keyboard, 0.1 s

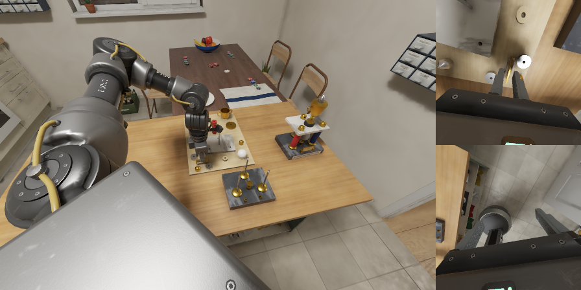R 578 367 53, 0 100 0, 76 0 -65, 110. L -71 576 454, 0 100 0, 20 0 -98, 19. Base. Head 41 48. Camera 632, 0 74 67, 100 0 0

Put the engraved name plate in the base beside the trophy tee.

L> f6
